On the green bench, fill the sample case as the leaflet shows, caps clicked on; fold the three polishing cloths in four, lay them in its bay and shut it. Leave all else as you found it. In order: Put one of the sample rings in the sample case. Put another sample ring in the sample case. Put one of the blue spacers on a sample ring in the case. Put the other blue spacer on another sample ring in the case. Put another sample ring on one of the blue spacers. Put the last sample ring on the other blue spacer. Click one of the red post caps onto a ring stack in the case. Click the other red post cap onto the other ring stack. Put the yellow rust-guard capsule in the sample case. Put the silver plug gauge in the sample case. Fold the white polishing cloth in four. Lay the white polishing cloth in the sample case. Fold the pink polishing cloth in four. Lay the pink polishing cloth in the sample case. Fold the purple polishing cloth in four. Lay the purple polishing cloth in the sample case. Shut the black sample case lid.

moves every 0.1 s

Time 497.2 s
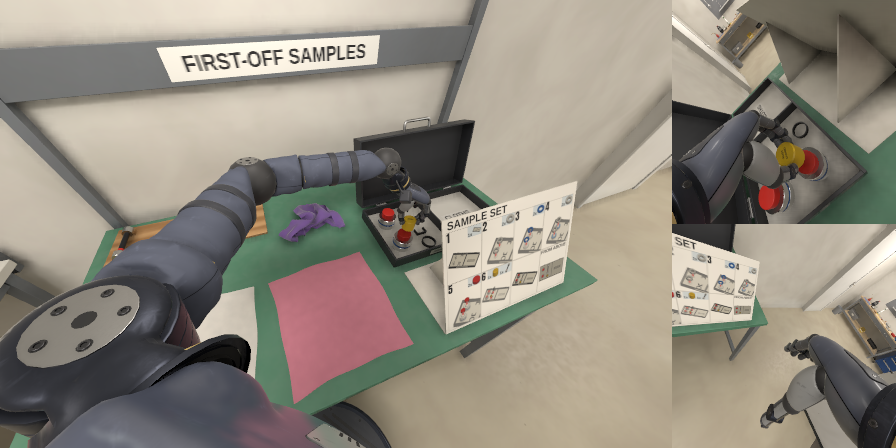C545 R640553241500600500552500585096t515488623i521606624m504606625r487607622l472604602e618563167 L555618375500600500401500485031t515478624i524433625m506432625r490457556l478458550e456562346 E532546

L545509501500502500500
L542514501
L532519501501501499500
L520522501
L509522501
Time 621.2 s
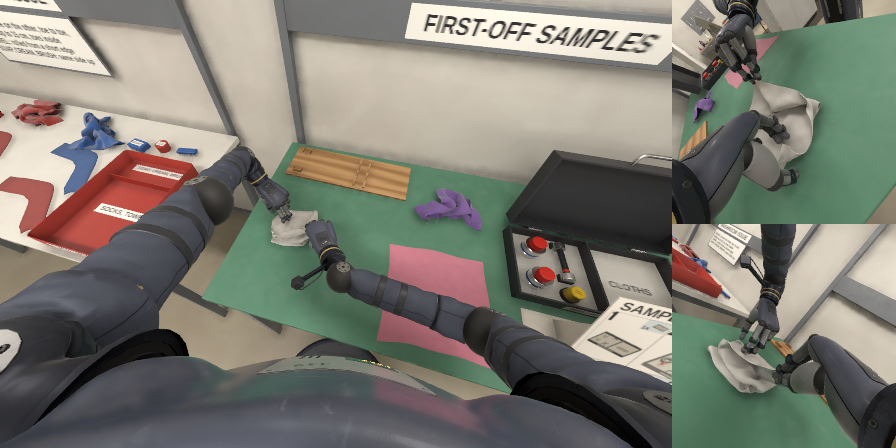C557 R476650343478582553468443575000t516544625i524547625m506549627r490543556l478542551e570618269 L443663370500600500418500557046t515483624i524423625m506422625r490460566l478461560e434580320 E506557

Lt500496500i500505500m500504500
Lt500497500i500505500m500504500
Lt500497500i500505500m500504500
Lt500497500i500505500m500504500
Lt500497500i500505500m500504500
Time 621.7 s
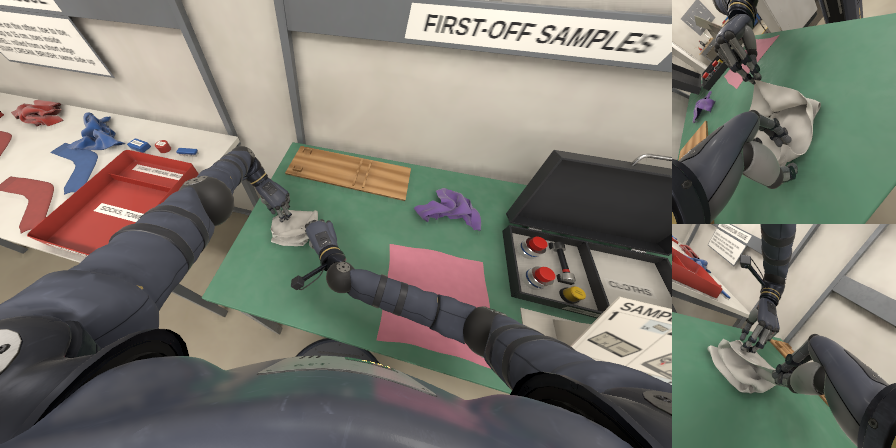C557 R476650343478582553468443575000t516544625i524547625m506549627r490543556l478542551e570618269 L443663370500600500418500557032t515477624i524431625m506429625r490460566l479461560e434580320 E506557

Lt500497500i500505500m500504500
Lt500496500i500505500m500504500
Lt500496500i500505500m500504500
Lt500496500i500506500m500504500
Lt500496500i500506500m500504500
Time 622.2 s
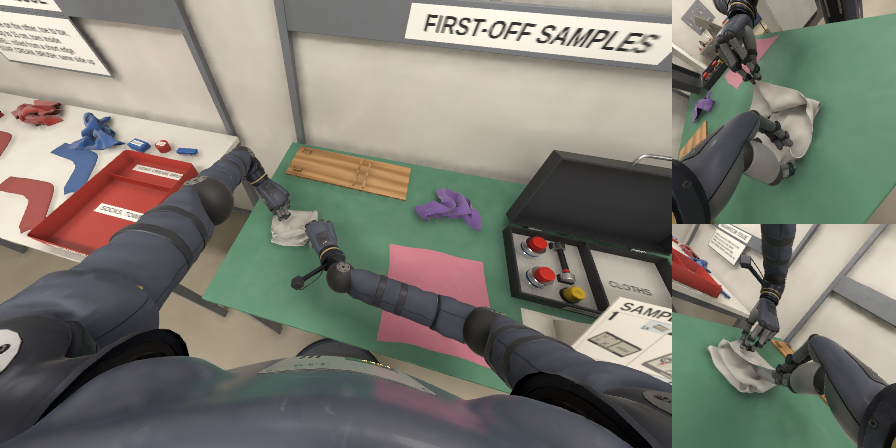C557 R476650343478582553468443575000t516544625i524547625m506549627r490543556l478542551e570618269 L443663370500600500418500557020t515472624i524439626m506435625r490460566l478461560e434580320 E506557

Lt500496500i500506500m500504500
Lt500496500i500506499m500504500
Lt500496500i500506499m500504500
Lt500496500i500506500m500504500
Lt500496500m500504500
